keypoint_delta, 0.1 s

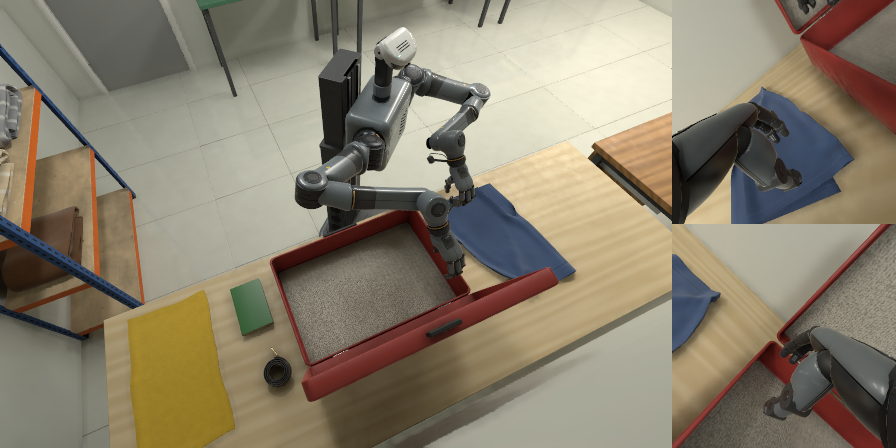R 314 988 472, -1 100 1, 52 1 -85, 69, tips 17 4 124, 27 90 125, 6 90 125, -16 90 121. L 413 1055 773, 0 100 1, -47 0 88, 55, tips 17 -11 124, 27 -82 124, 6 -83 125, -16 -83 121. Base. Camera 1172, -3 85 53, 100 4 0

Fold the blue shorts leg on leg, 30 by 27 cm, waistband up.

R482498490499500504499500494t500500500i500500500m500500500r500500500 L482527477497501499498500500t500500500i500500500m500501500r500500500 B500500500
